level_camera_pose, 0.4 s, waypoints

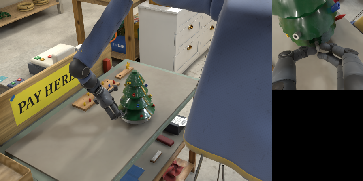R -123 993 1337, 44 87 22, 25 11 -96, 3, tips 0 -13 158, 15 15 160, -15 10 160. Base. Camera 1070, -2 54 84, 100 3 0
R469748584544587522525511404003t500500500i500500500m500500500 B500500500

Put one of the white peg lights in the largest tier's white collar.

R470749585544587522525511404002t500500499i500499500
